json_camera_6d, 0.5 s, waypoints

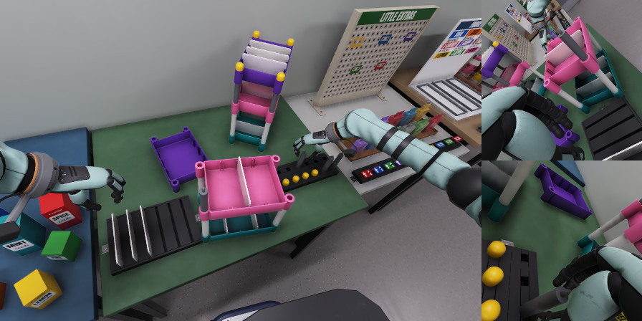R 221 -19 792, -11 61 79, -95 -29 10, 32, tips 13 17 105, 18 61 105, 3 62 105. L -257 78 438, -11 61 79, -79 43 -44, 21, tips 13 -22 105, 18 -56 105, 3 -56 105. Base. Camera 1437, 11 -61 -79
{"right": {"position": [0.221, -0.019, 0.792], "rotation": [-0.289, 0.738, -0.610, -0.951, -0.293, 0.097], "gripper": 0.032, "thumb": [0.013, 0.017, 0.105], "index": [0.018, 0.061, 0.105], "middle": [0.003, 0.062, 0.105]}, "left": {"position": [-0.257, 0.078, 0.438], "rotation": [0.605, 0.668, -0.433, -0.789, 0.430, -0.438], "gripper": 0.021, "thumb": [0.013, -0.022, 0.105], "index": [0.018, -0.056, 0.105], "middle": [0.003, -0.056, 0.105]}, "base": [0.000, 0.000, 0.000]}

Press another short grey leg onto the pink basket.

{"right": {"position": [0.221, -0.020, 0.792], "rotation": [-0.290, 0.738, -0.609, -0.951, -0.293, 0.098], "gripper": 0.000, "thumb": [0.018, 0.054, 0.092], "index": [0.018, 0.041, 0.100], "middle": [0.004, 0.040, 0.097]}, "left": {"position": [-0.257, 0.078, 0.438], "rotation": [0.605, 0.668, -0.433, -0.789, 0.431, -0.438], "gripper": 0.021, "thumb": [0.013, -0.022, 0.105], "index": [0.018, -0.056, 0.105], "middle": [0.003, -0.056, 0.106]}, "base": [0.000, 0.000, 0.000]}
